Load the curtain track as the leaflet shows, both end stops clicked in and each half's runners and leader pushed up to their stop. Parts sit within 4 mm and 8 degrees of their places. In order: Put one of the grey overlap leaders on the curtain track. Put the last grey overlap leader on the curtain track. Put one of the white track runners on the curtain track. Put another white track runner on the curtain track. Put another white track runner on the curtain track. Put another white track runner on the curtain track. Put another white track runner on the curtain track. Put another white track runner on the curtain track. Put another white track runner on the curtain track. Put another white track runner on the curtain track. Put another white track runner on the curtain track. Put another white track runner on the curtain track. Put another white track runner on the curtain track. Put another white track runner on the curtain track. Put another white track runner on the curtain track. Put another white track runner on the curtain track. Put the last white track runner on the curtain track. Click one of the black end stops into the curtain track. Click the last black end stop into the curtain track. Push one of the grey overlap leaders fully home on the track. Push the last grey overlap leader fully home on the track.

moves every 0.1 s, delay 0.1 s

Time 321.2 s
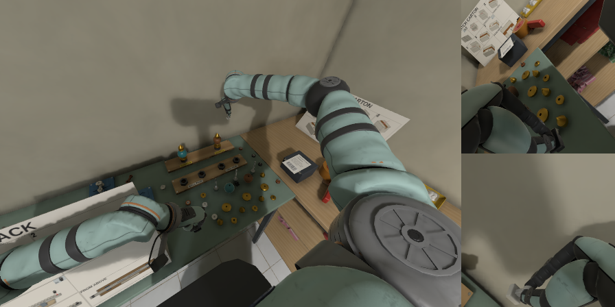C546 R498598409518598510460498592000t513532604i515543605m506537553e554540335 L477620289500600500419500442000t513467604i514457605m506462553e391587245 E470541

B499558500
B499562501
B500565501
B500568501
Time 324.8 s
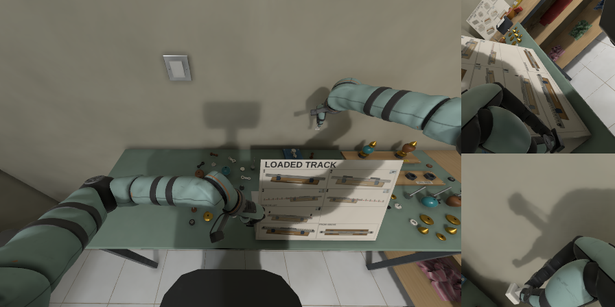C547 R600597377521598498519498598000t514533604i515543606m506538552e604539284 L515619290500600500400500497000t513467604i514457605m506462553e420587301 E505541

E572500
hold
hold
hold
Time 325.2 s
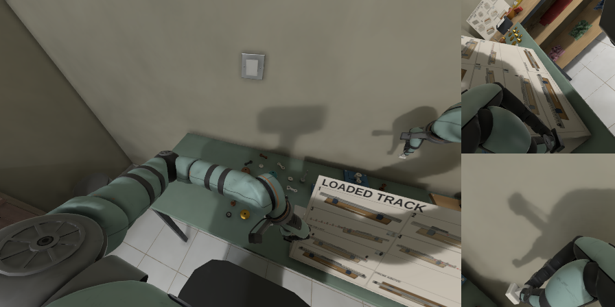C547 R640597338519598492548498588000t514533604i515543606m506538552e616539248 L532619281500600500404500528000t513467604i514457605m506462553e446587320 E522541

hold
hold
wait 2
R492494498 L494499504500498500500
R483490496 L487499509500495500500t502493498
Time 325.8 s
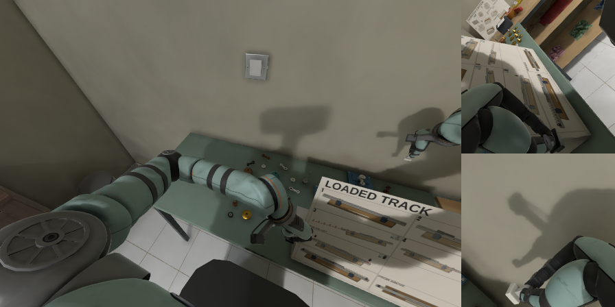C547 R640596336519598491549498587000t514533604i515543606m506538552e616538246 L532619281500600500404500528000t513467604i514457605m506462553e445586321 E523541

R468488494501500501500 L475499518501491500500
R454489493501501501500 L464499527501488499500
R443492491501501502500t501509497i501492497 L456500534500484499500
R436497490501501502500 L452501538500482500500
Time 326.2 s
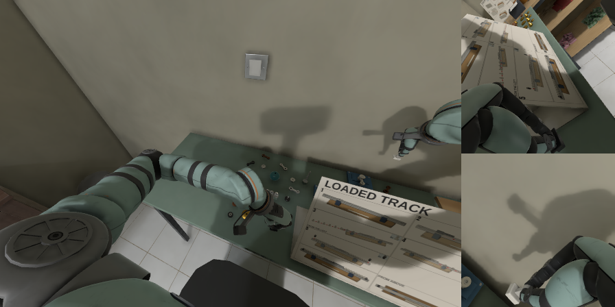C547 R622593334517598493549497587000t514533604i515543606m506538552e617534244 L518620292501600501400501510000t513468604i514457605m506462553e426584320 E523541

R434498490502501502500 L451501540501482500500
R434499490502501503500e490490514 L451501540501481500500
R434499489501501503500e487488518 L451500540501481500500
R435499489501501502500 L450500540501481500500
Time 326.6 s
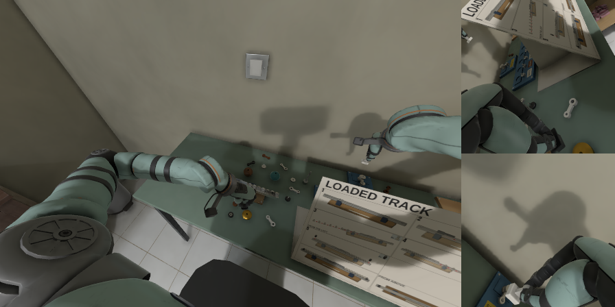C547 R597593330515599496551496586000t514533604i515543606m506538552e615531247 L500620308501600501401501485000t513468604i514457605m506462553e406578315 E523541

R435498489501501502500 L450501540501481499500
R435498489501501503500 L451501539501481499500
R435499489501501503500 L451500540501481500500
R437500489501501502500 L451500540500481500500
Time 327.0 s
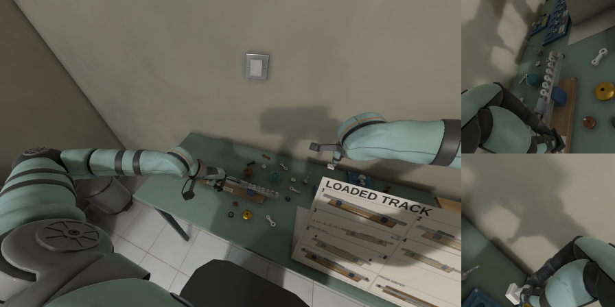C547 R565593325511599498552496585000t514533604i515543606m506538552e603526261 L475621329502600503411503454000t513468604i514457605m506462553e384561301 E523541

R443506490501501502500 L452500539501481500500
R451514491501501503500 L452500539501481499500
R466527493502501503500 L452500539501481499500
R481541496 L452500540501481500500
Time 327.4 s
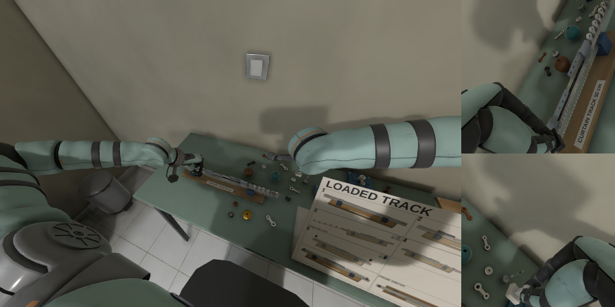C547 R544600322508600500554495584000t514533604i515543606m506538552e590527272 L454622347503600503428504431000t513468604i514457605m506462553e378549294 E523541

R492552498501500502500 L453500539501482500500
R499557498502501503500 L453500538501482499500
R501554498502501503500 L457500535500481499500
R501547498502500502500 L463502530500481500500
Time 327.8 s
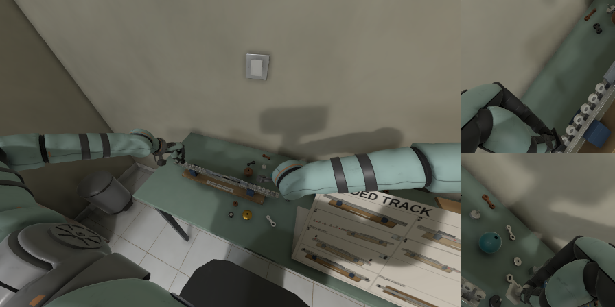C547 R541624322505600502555496583000t514533604i515543606m506538552e586544277 L433622364503600504450505413000t513468604i514457605m506462553e377545292 E523541

R501533498 L474508520501483500500
R501519498501500501500 L485514511501485499500
R501508498 L494516504500489500500
L499515500500494500500
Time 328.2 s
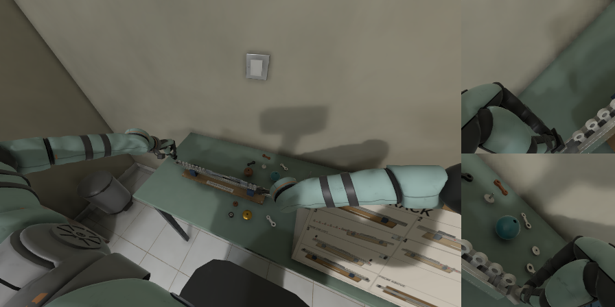C547 R541635321504600503555496583000t514533604i515543606m506538552e586553277 L425628370503600505471506405000t513468604i514457605m506462553e377552293 E523541

L501509499501497500500
hold
hold
hold
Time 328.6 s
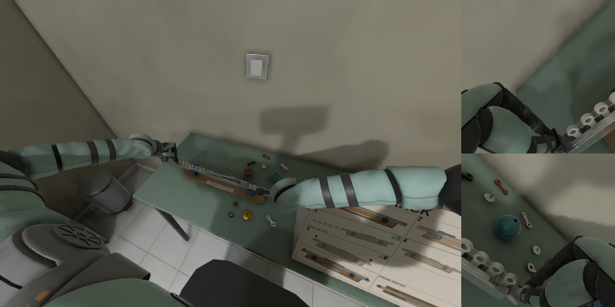C547 R541635321504600503555496583000t514533604i515543606m506538552e586553277 L425631370503600506473506404000t513468604i514457605m506462553e377555293 E523541

hold
hold
R502499499 L502497498
L502497497
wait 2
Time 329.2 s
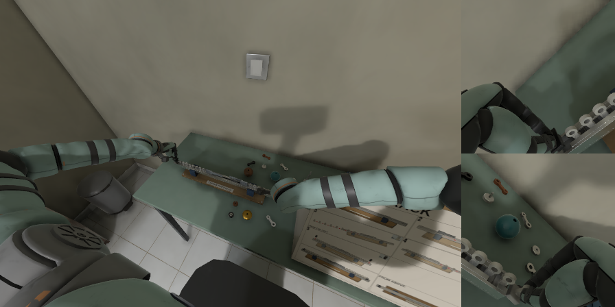C547 R542635321504600503555496583000t514533604i515543606m506538552e586553277 L425631370503600506473506404000t513468604i514457605m506462553e377554293 E523541

L501498499
hold
R500498499501497500500
R499498499502493499500
R498498499
R498498499501498500500
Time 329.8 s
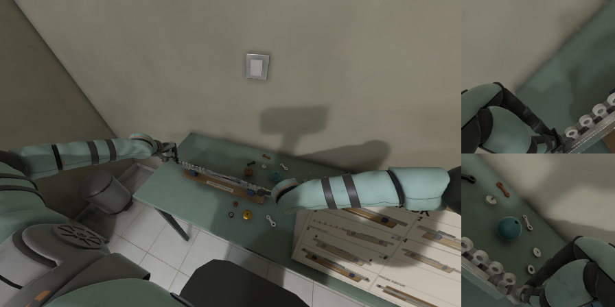C547 R542635322505600504551494586000t514533604i515543606m506538552e587553276 L425631370503600506473506404000t513468604i514457605m506462553e377554293 E523541

hold
R498499499
R496499500
R495499501
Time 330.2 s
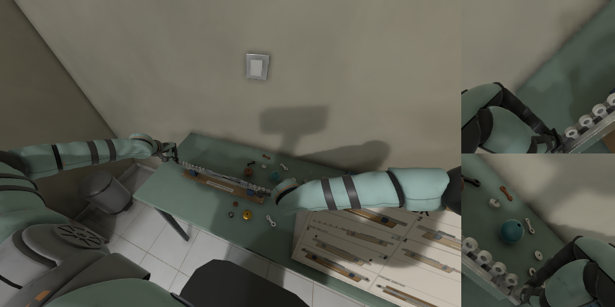C547 R540635322505600505549493587000t514533604i515543606m506538552e586553277 L425631370503600506473506404000t513468604i514457605m506462553e377554293 E523541

hold
R499498499 Lt500493498
R500498499e498497501
hold
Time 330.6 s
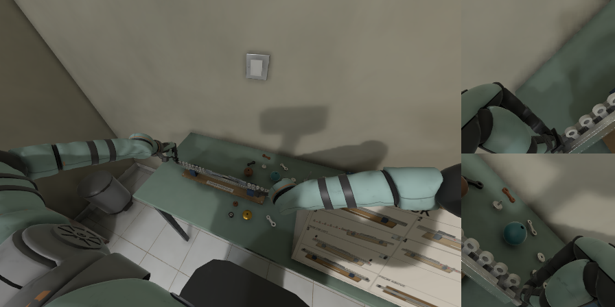C547 R539635322505600505549493587000t514533604i515543606m506538552e585553277 L425631370503600506473506404000t513468604i514457605m506462553e377554293 E523541

hold
R497498500
R494498502499500500500
R493498502
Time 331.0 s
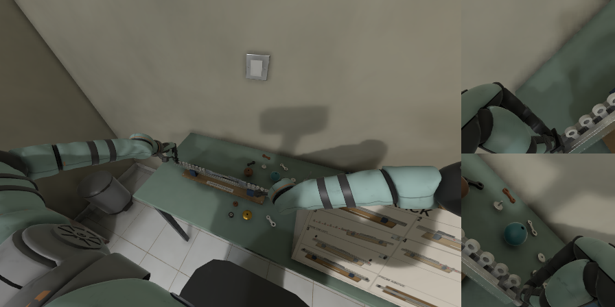C547 R538635323504600505549493587000t513533604i515543606m506538552e584553278 L425631370503600506473506404000t513468604i514457605m506462553e377555293 E523541

R494498501
R496498500
hold
hold
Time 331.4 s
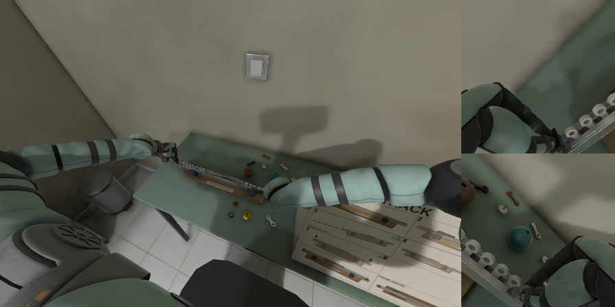C547 R536635324505600504549494587000t513533604i515543606m506538552e582553279 L425631370503600506473506404000t513468604i514457605m506462553e377555293 E523541

hold
R499498500502499503500
R497498501503499506500
R496498501503500506500
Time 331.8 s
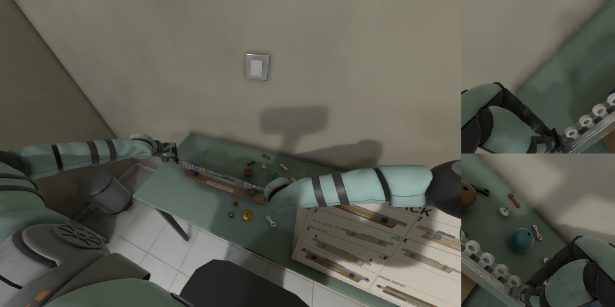C547 R535635324502600506549494587000t513533604i515543606m506538552e583553278 L425631370503600506473506404000t513468604i514457605m506462553e377555293 E523541

R496498500502500505500
R498498499502500503500
R499498499501500502500
hold
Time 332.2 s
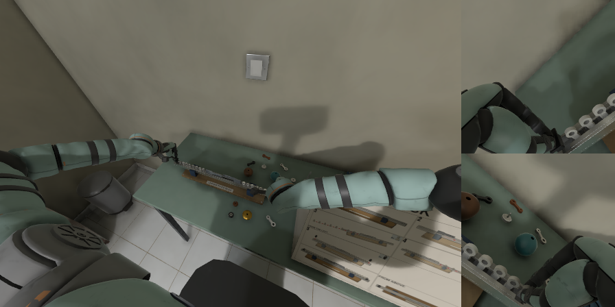C547 R533635325495600509549495587000t513533604i515543606m506538552e585555277 L425631370503600506473506404000t513468604i514457605m506462553e377555293 E523541

R501498499
hold
hold
R498498499501500502500
R496498500502501504500
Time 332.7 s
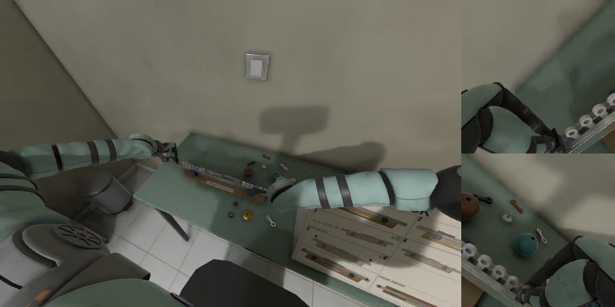C547 R534635325495600508549495587000t513533604i515543606m506538552e585555277 L425631370503600506473506404000t513468604i514457605m506462553e377555293 E523541

R496499501503501505500
R497499501502500506500
R498498499
hold
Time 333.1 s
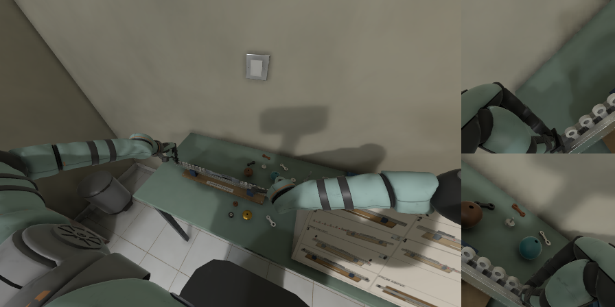C547 R532635326488599511550496587000t513533604i515543606m506538552e586557276 L425631370503600506473506404000t513468604i514457605m506462553e377555293 E523541

R500498499501500500500
Lt502492498i501506498
Rt503509497i500492497
R500498499
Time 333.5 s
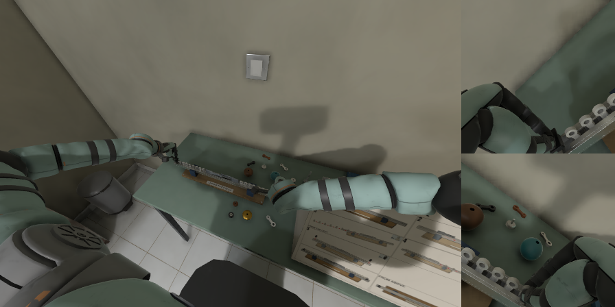C547 R531635326487598512550496587000t513533604i515543606m506538552e587557276 L425631370503600506473506404000t513467604i514456605m506462553e377555293 E523541

R499498499500499501500
R497499499501499502500
R497499500501500502500
R497498500500500502500
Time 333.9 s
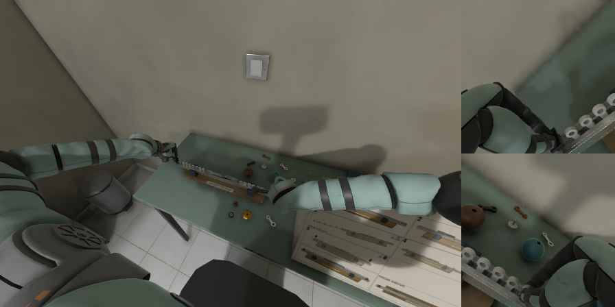C547 R530635326485598513549496587000t514533604i514543605m506538552e587558276 L425631370503600506473506404000t513467604i514456606m506462553e377555293 E523541

hold
hold
hold
Rt501505499i501496499
R500498499t499500500i500499500
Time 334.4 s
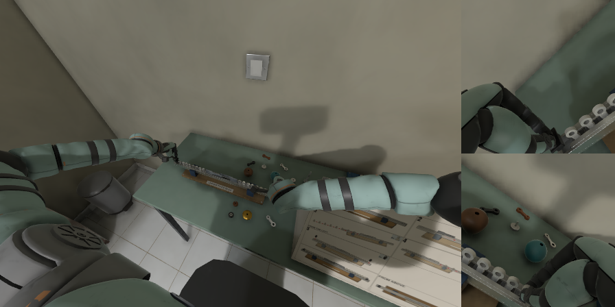C547 R530635326484598512549497587000t514533604i514543605m506538552e587558276 L425631370503600506473506404000t513467604i514456606m506462553e377555293 E523541

Rt500499500i500501500
Rt500498500
Rt501498500i500502500
Rt501498499i500504500
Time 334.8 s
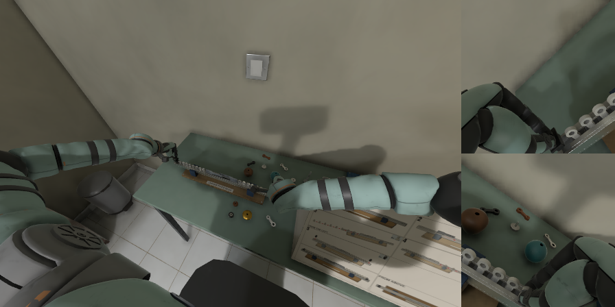C547 R530635326484598512549497587000t513529605i514543605m506538552e587558276 L425631370503600506473506404000t513467604i514456606m506462553e377555293 E523541

Rt500492499i498514499m500499504
Rt499488499i498519497m500498506
Rt499492500i499514498m500499507
Rt500497500i500506500m500500505
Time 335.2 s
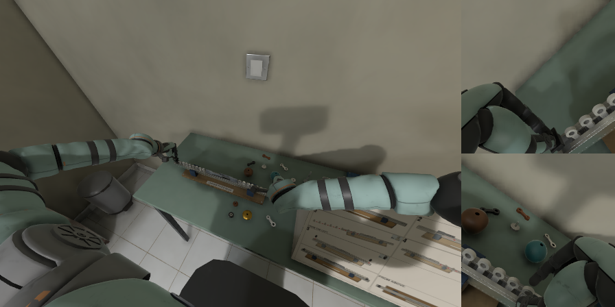C547 R530635326484598512549497587012t513521604i513556604m506536557e587558276 L425631370503600506473506404000t513467604i514456606m506462553e377555293 E523541

Ri500500502m500500504
Rt500501500i500498501
hold
hold
R500494498
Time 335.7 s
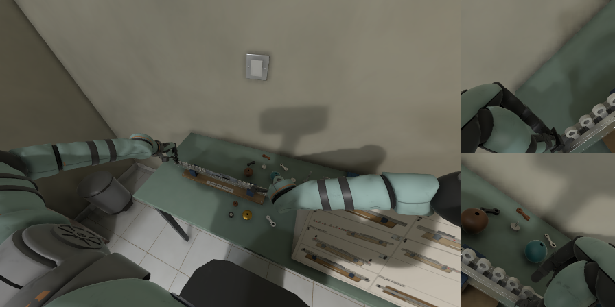C547 R530635326484598512549497587014t513520604i513558605m506536562e587558276 L425631370503600506473506404000t513467604i514456606m506462553e377555293 E523541

R500487498e501490501
R500481499500500499500e500484502
R501478500498500497500m499501501e497481503
R500480500495500494500
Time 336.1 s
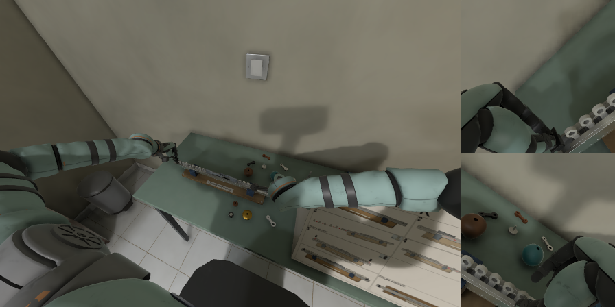C547 R529629326485598512549497587014t513520604i513558605m506536562e586551277 L425631370503600506473506404000t513467604i514456606m506462553e377554293 E523541

R499486500493500491500
R499491500493500490500
R499495499494500493500
R500497499497500496500
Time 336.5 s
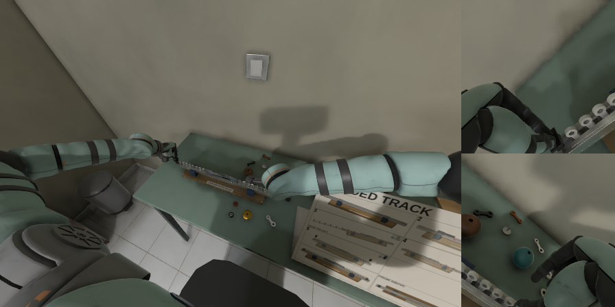C547 R529624327496600503549499587014t513520604i513558605m505537562e582546279 L425631370503600506473506404000t513467604i514456606m506462553e377555293 E523541

R501497499499500498500
hold
hold
hold
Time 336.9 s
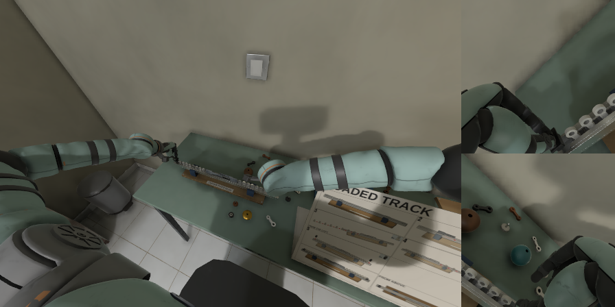C547 R529624326500600500549500587014t513520604i513558605m505537562e580545280 L425631370503600506473506404000t513467604i514456606m506462553e377555293 E523541

L500499499500502500500
L501500499499503499500t500493497i501507497
L501500498499503499500
L501501498500503499500
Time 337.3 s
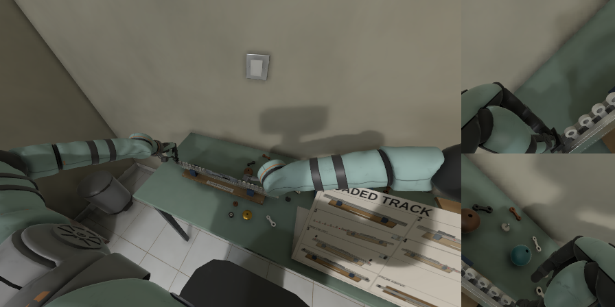C547 R529624326500600500549500587014t513520604i513558605m505537562e580545280 L426631370504600505471506405000t513467604i514456605m506462553e377554293 E523541

L500501499500502499500
hold
L501499498
hold
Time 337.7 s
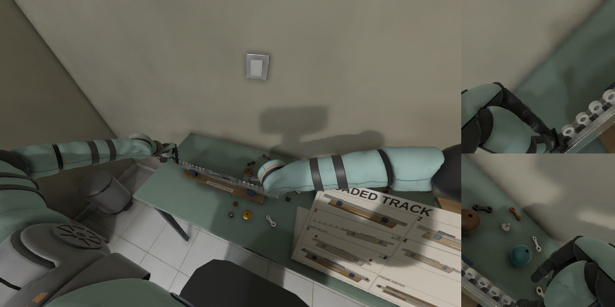C547 R529624326500600500549500587014t513520604i513558605m505537562e580545280 L425632370505600504468506405000t512467604i514456605m506462553e378555293 E523541

hold
hold
L500498498501498500500
L500498498501496499500
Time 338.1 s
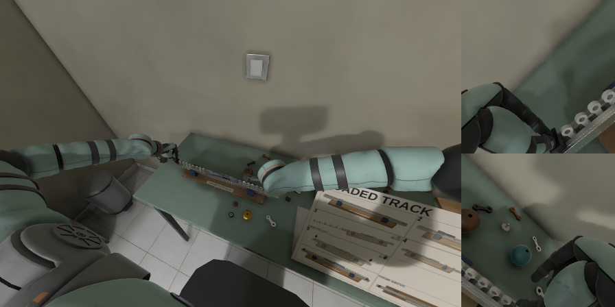C547 R529624326500600500549500587014t513520604i513558605m505537562e580545280 L425632370505600505469506405000t512467604i514456605m506462553e377555293 E523541

L501498498501495499500
L501498499501496499500
L501498499501498500500
hold
